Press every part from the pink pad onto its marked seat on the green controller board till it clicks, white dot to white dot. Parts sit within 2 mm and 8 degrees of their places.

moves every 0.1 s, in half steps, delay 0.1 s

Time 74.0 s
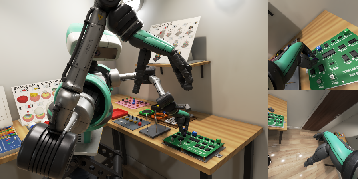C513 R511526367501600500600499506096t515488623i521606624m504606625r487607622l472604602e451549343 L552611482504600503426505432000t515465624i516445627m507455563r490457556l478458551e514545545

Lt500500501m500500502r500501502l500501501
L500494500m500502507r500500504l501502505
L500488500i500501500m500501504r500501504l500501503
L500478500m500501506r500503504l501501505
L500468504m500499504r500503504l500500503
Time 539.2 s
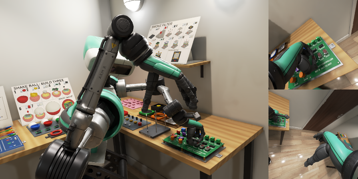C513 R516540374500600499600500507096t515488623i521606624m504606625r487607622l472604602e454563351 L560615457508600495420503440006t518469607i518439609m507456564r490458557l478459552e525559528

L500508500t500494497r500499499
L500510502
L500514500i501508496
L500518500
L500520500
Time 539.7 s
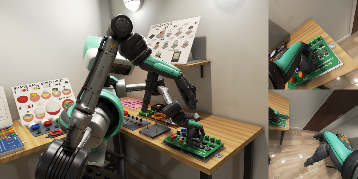C513 R516540374501600499600499507096t515488623i521606624m504606625r487607622l472604602e454563351 L560616457508599495420504439007t518469606i519439607m507455563r490457556l478458551e525559528

L500520502e502520502
hold
L500518502
hold
hold
L502506500t500496498i500507498
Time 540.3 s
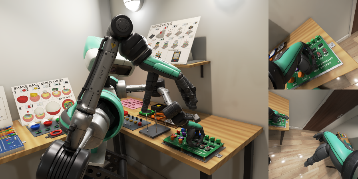C513 R516540374501600499600499507096t515488623i521606624m504606625r487607622l472604602e455563351 L560616457509599495420504440007t518468606i519438607m507455563r490457556l478458551e525561528

L502500500t500499500i500502500
L502498500t500501500i501500500
Lt500502500i500499500
Lt500503500i500497500
hold
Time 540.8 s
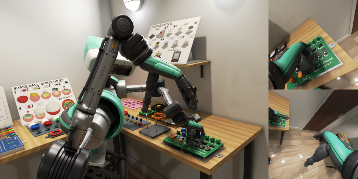C513 R516540374501600499600500507096t515488623i521606624m504606625r487607622l472604602e455563351 L560616457508600495420503440008t518470606i518438607m507455563r490457556l478458551e525561528

Lt500502500i500498500
Li500498500m500501504r500501502l500501501
L500494500i499498500m500502507r500504504l501503503
L500488500m500502507r500503504l500501503
L500478500m500500506r500501506l501501506
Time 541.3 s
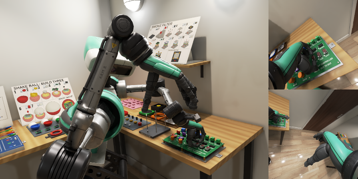C513 R516540374501600499600500507096t515488623i521606624m504606625r487607622l472604602e455563351 L560616457508600495420503440012t518472606i518434607m507456567r490459559l478460553e525561528

L500466502500500502500r500499504
L500444506500502502500m500499503r500499503
L502432518500508502500t500502500i500499500r500500502e496454528
L508450552492524512500l500500501e494462584
L512476586482542522500e485494640
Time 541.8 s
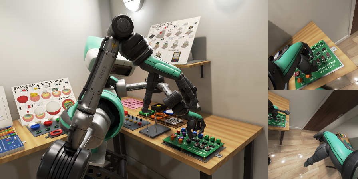C513 R516540374501600499600499507096t515488623i521606624m504606625r487607622l472604602e454563351 L560602460505600494417501444014t518474606i517433607m507456574r490460565l479461559e524553537

L510494610478550522500e467520672
L505496618476554516500
L497496618476554506500
L491494618476552498500
L485494618478550490500e383528633
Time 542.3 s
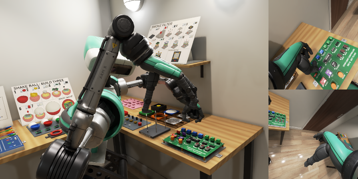C513 R516540374500600499600500507096t515488623i521606624m504606625r487607622l472604602e454563351 L561600489485596476402482490015t518474606i517433607m507456574r490460566l479461559e508561581

L479496620482548482500e372520611
L469496618488544476500e362514593
L458494616492538472500e350504575
L444494614498534472500
L434494612504530472500
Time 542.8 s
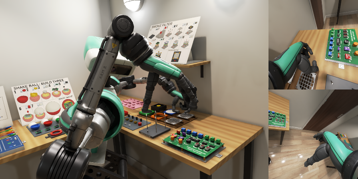C513 R516540374500600499600500507096t515488623i521606624m504606625r487607622l472604602e454563351 L554599521493595470405504532015t518474606i517433607m507456574r490460566l479461559e470563605

L426498608508522476500
L422498608512516480500
L418500606514512486500e352478477
L414502602514508492500e360490463
L410500598512506496500e372500451
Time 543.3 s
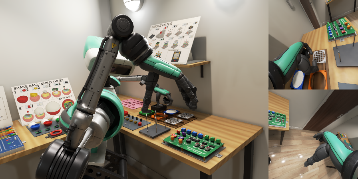C513 R516540374500600499600500507096t515488623i521606624m504606625r487607622l472604602e455563351 L533598551509597479415518549015t518474606i517433607m507456574r490460566l479461560e427558603

L408500598512506500500e388506446
L404500598512506504500e406512442
L404500598510510508500
L408498600508514510500
L414496608506516510500
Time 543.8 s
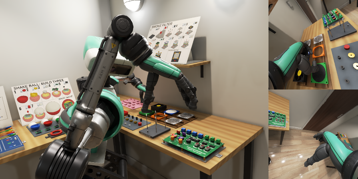C513 R516540374500600499600500507096t515488623i521606624m504606625r487607622l472604602e454563351 L511598575509599488417514555015t518474606i517433607m507456574r490460566l479461560e405560591

L425494618504520508500
L437494624504524508500
L451496630504526508500
L461496632502524506500e556502546
L465502632502522504500
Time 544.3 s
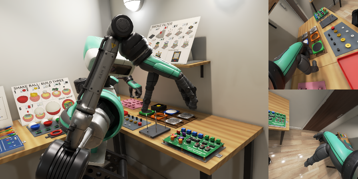C513 R516540374501600499600499507096t515488623i521606624m504606625r487607622l472604602e454563351 L491596611503600492430508571015t518474606i517433607m507456574r490460566l479461560e407561593

L467510630504520504500
L467520628504518502500
L467530624504514502500
L470536612506508502500
L474536602508504502500
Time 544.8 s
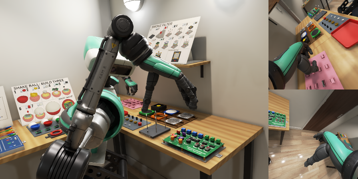C513 R516540374501600499600499507096t515488623i521606624m504606625r487607622l472604602e455563351 L483600643502600494441507581015t518474606i517433607m507456574r490460566l479461560e423561601

L482542578
L490556546504502504500
L496556522
L500542508
L500524502
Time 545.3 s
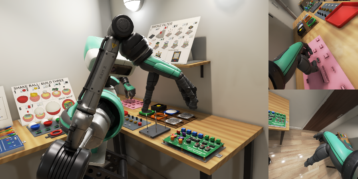C513 R516540374501600499600500507096t515488623i521606624m504606625r487607622l472604602e455563351 L478613660502600497443503582015t518474606i517433607m507456574r490460566l479461560e441562607

hold
hold
hold
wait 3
L502506498500502500500
L504512498
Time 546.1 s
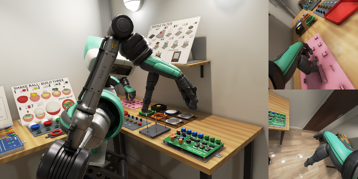C513 R516540374501600499600500507096t515488623i521606624m504606625r487607622l472604602e455563351 L478616661501600498443502582015t518474606i517433607m507456574r490460566l479461560e442562607

L502512498
L500510500
L500510500
L500510500
L500508500
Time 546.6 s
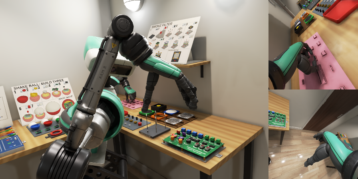C513 R516540374501600499600500507096t515488623i521606624m504606625r487607622l472604602e455563351 L479619660501600498444502583015t518474606i517433607m507456574r490460566l479461560e442563607

L500504500
hold
hold
Lt500498500i500502500
Lt500495500i501504500
Li501504500
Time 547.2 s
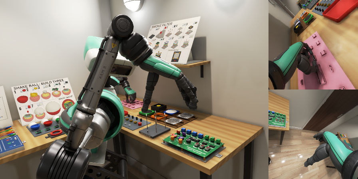C513 R516540374501600499600500507096t515488623i521606624m504606625r487607622l472604602e455563351 L479620660501600498444502583012t518472606i518435607m507456574r490460566l479461560e442563607

Li500504500
Lt500498500i500504500
Lt500498500i500504500
Lt500503500i500502500
Lt500500499m500500499
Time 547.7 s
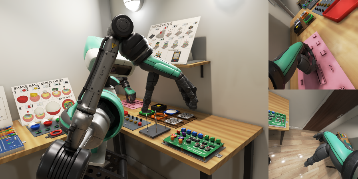C513 R516540374501600499600500507096t515488623i521606624m504606625r487607622l472604602e455563351 L479620660501600498444502583007t518470606i518439608m507456574r490460566l479461560e442563607

Lt500497498i500503498m500500497r500500497l500500497
Lt500495499i500503498l501500497
Lt500496499i501504498m500500497r500500497
Lm500500497r500500497l501499498
Lm500500497l500500498
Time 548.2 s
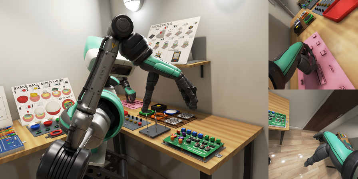C513 R516540374501600499600500507096t515488623i521606624m504606625r487607622l472604602e455563351 L479620660501600498444502583007t518469606i518439608m507456571r490460562l479461557e442563607

Lm500500497r500500497l500500498
L500498500m500500497l500500498
L500492500
L500478500m500500497r499499499l500499499
L500464498
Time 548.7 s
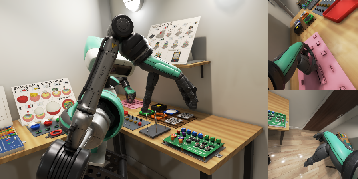C513 R516540374500600499600500507096t515488623i521606624m504606625r487607622l472604602e455563351 L479618660501600498444502583006t518469607i518439608m507456566r490460559l479460553e442562607

L500442494
L500424484r500499499l500499499
L504420460498494502500
L508422434498488502500
L508424418498486502500e414502470
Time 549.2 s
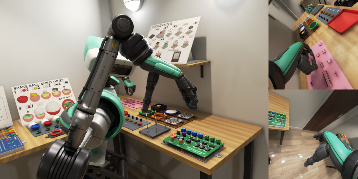C513 R516540374500600499600500507096t515488623i521606624m504606625r487607622l472604602e455563351 L480599652500600498440502580006t518469607i518439608m507456564r490459558l478459552e429560604

L510426410496486502500
L510434402496488500500
L508446396496492498500
L506466386
L507484378496502496500
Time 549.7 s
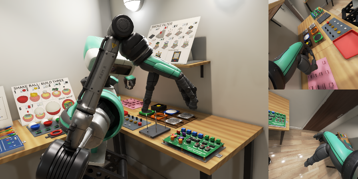C513 R516540374500600499600500507096t515488623i521606624m504606625r487607622l472604602e454563351 L482583625500600497433502574006t518469607i518439608m507456564r490458558l478459552e410561595

L515494372496508494500
L525500370498512494500
L541500370498514494500
L553498372500516492500e502514502
L561498376502516494500
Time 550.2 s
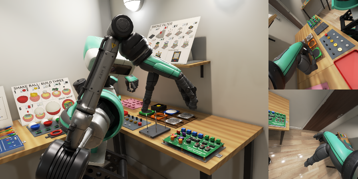C513 R516540374501600499600500507096t515488623i521606624m504606625r487607622l472604602e454563351 L490582590505600498442504581006t518469607i518439608m507456564r490458558l478459552e403564589

L567496380502514494500
L572492384500512496500
L576490386500510496500
L578490386500508498500
L578490388
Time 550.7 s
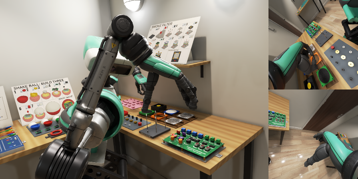C513 R516540374501600499600500507096t515488623i521606624m504606625r487607622l472604602e454563351 L509580559507600501451503587006t518469607i518439608m507456564r490458558l478459552e421560601

L580490388496504500500
L582492390
L584496392492502500500
L584500392488502500500
L582502390488504498500e646508481
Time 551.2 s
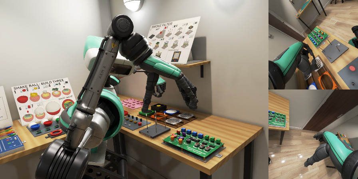C513 R516540374501600499600500507096t515488623i521606624m504606625r487607622l472604602e454563351 L529578532505600498453505588006t518469607i518439608m507456564r490458558l478459552e453558607

L578506386488504498500e634504469
L574508384488502498500
L571510382488502498500
L569514382492500498500
L567516382494496500500e602498424
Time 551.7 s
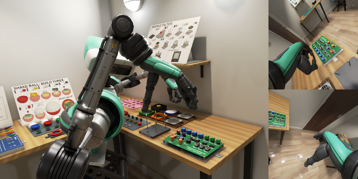C513 R516540374501600499600500507096t515488623i521606624m504606625r487607622l472604602e455563351 L549580501505599488455513588006t518469607i518439608m507456564r490458558l478459552e489560597

L567526382498492500500e594494414
L566540386502490500500e584496408
L564554388504486502500e574500404
L564562392508482502500
L562568396510480502500
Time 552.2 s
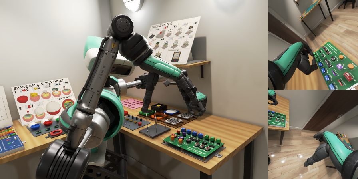C513 R516540374500600499600500507096t515488623i521606624m504606625r487607622l472604602e454563351 L568592467503600492445509583006t518469607i518439608m507456564r490458558l478459552e517560567

L558568404512480502500
L538572432508486502500
L518572466e510520462
L506558490
L500540498500498498500
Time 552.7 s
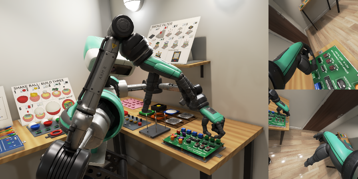C513 R516540374500600499600500507096t515488623i521606624m504606625r487607622l472604602e454563351 L576608453501600498437502578006t518469607i518439608m507456564r490458558l478459552e523563549

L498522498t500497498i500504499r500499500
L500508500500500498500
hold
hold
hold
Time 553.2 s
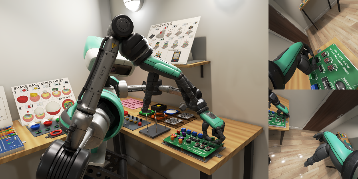C513 R516540374501600499600500507096t515488623i521606624m504606625r487607622l472604602e454563351 L577612453503600498437503578006t518469606i518438609m507456564r490458558l478459552e523565549

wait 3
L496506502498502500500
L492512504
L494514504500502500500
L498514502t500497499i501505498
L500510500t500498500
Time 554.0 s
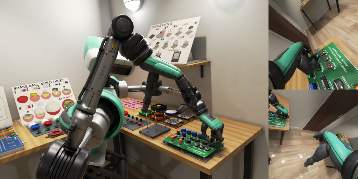C513 R516540374500600499600500507096t515488623i521606624m504606625r487607622l472604602e454563351 L576614453503600497438504578002t518466605i518442607m507456564r490458558l478459552e523567550

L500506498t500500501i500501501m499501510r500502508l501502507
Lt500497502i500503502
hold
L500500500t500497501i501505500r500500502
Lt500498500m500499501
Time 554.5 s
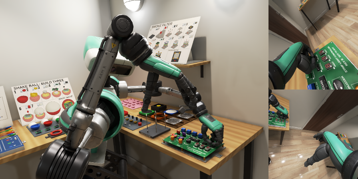C513 R516540374501600499600499507096t515488623i521606624m504606625r487607622l472604602e454563351 L576616453503600497438504579000t518462606i519446608m506457573r490460565l479461559e523567550

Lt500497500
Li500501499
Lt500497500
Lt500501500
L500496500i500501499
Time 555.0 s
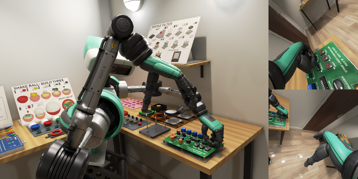C513 R516540374501600499600500507096t515488623i521606624m504606625r487607622l472604602e454563351 L576616453503600497438504579000t518460606i519448608m506456574r490460566l479461559e523567550

L500490500i500500499
L500480500t500505501i499493500
L500472500t500511501i498487500
L500470500t500512500i498486500
L498474500
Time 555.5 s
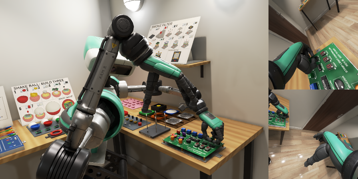C513 R516540374500600499600500507096t515488623i521606624m504606625r487607622l472604602e454563351 L576611453503600497438504578006t518469607i518438608m506456574r490460566l479461559e523565550

L498484500
L500492500
hold
hold
hold
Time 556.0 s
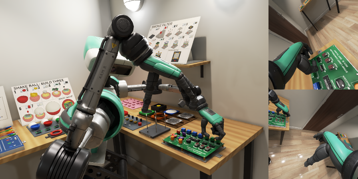C513 R516540374500600499600500507096t515488623i521606624m504606625r487607622l472604602e454563351 L576608453503600497438504578015t518474606i517432608m506456574r490460566l479461559e523564550

L498500500500512500500
L498500500500526500500
L498500502500538500500
L496502500500546500500
L496506500500552500500
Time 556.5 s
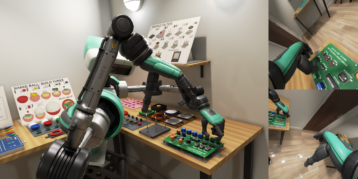C513 R516540374501600499600500507096t515488623i521606624m504606625r487607622l472604602e454563351 L575608453502600497461504592015t518474606i517432608m506456574r490460566l479461559e523567549

L494510500500554500500
L494512500500550500500e504514472
L496512500500542500500e504508472
L498510500500528500500
L498508500500516500500
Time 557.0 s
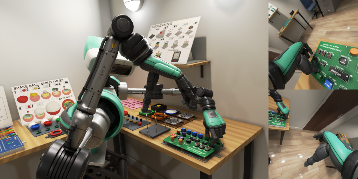C513 R516540374500600499600500507096t515488623i521606624m504606625r487607622l472604602e454563351 L574611453500600497499503600015t518474606i517432608m506456574r490460566l479461559e524571544

L500504500500508500500
hold
hold
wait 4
L498504504500498500500
L496508504502496500500
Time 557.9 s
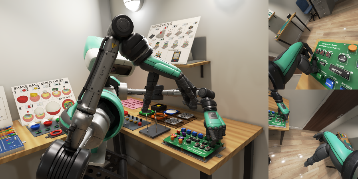C513 R516540374500600499600500507096t515488623i521606624m504606625r487607622l472604602e454563351 L574612453500600497504503600015t518474606i517432608m506456574r490460566l479461559e524572542

L496512504502496500500
L500510502
L500510500
L500508500
L500508500t499500500
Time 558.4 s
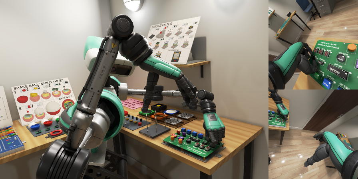C513 R516540374500600499600500507096t515488623i521606624m504606625r487607622l472604602e454563351 L573615453500600498502502600015t518474606i517432608m506456574r490460566l479461559e524573543

hold
L500502502
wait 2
Lt500498501i500503500
Lt500496500i500505500
L500500500t500496500
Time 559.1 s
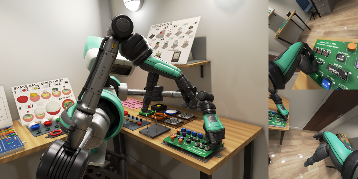C513 R516540374501600499600500507096t515488623i521606624m504606625r487607622l472604602e454563351 L573616453500600498502502600013t517473606i517433608m506456574r490460566l479461559e524574543

Li500505500
Lt500498500i500505500
Lt500498500i501505500
Lt500498500i501505500
Lt500501500i500502499
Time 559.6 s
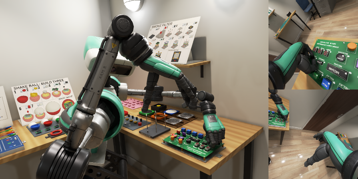C513 R516540374500600499600500507096t515488623i521606624m504606625r487607622l472604602e454563351 L573616453500600498502502600005t517468606i518439608m506456574r490460566l479461559e524574543

Lt500499499i500503498m500500498r500500498l500500499
Lt501497498m500500497r500500497l500500497
Lt501495498i501504498m500500497r500500497
Lm500500497r500500497l501500498
Lm500500497r500500497l501499498
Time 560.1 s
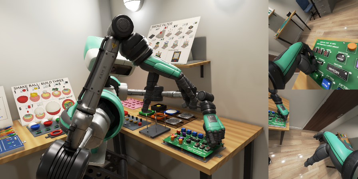C513 R516540374500600499600500507096t515488623i521606624m504606625r487607622l472604602e454563351 L573616453500600497502503600004t518468606i518440608m506456571r490460563l479461556e524574543

Lm500500497r500500497l500500498
hold
Lm500500497r500499498l500500498
L500498500
L500496500
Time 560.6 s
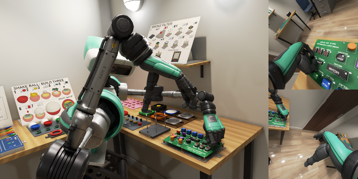C513 R516540374500600499600500507096t515488623i521606624m504606625r487607622l472604602e454563351 L573616453500600498502502600004t518468607i518440608m506456566r490459559l479460553e524574543

L500492500m500499498r499499499l500499499
L500488500
L498488500
L498488500
hold
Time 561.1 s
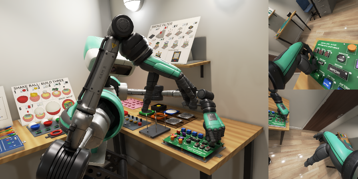C513 R516540374500600499600500507096t515488623i521606624m504606625r487607622l472604602e454563351 L573614453500600497502503600005t518468607i518440608m506455564r490458558l478459552e524573543

hold
hold
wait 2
L500494500
L500486500
L500478500
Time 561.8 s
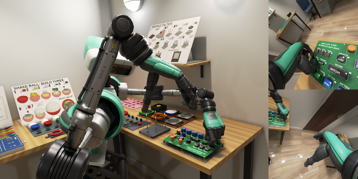C513 R516540374500600499600500507096t515488623i521606624m504606625r487607622l472604602e454563351 L573612453500600497502503600005t518468607i518440608m506455564r490458558l478459552e524572542

L500474500
L500468500
L500464502
L500468502500498500500e502478502
L506472506500494500500
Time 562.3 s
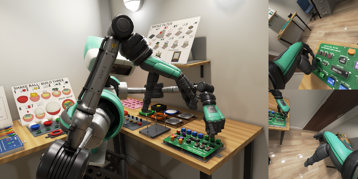C513 R516540374500600499600500507096t515488623i521606624m504606625r487607622l472604602e454563351 L573604454500600497502503600005t518468607i518440608m506455564r490458558l478459552e524568542

L524482522500478500500
L544490540500462500500
L556498554500452500500
L562502564500448500500
L562512570500446500500
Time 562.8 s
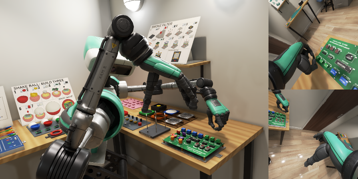C513 R516540374500600499600500507096t515488623i521606624m504606625r487607622l472604602e454563351 L586602465501600498467502594005t518468607i518440608m506455564r490458558l478459552e523565550

L560520574500444500500e490492540
L558520578500444500500e488490538
L556516584500446500500e488490534
L552508588500446500500
L550504592502446500500
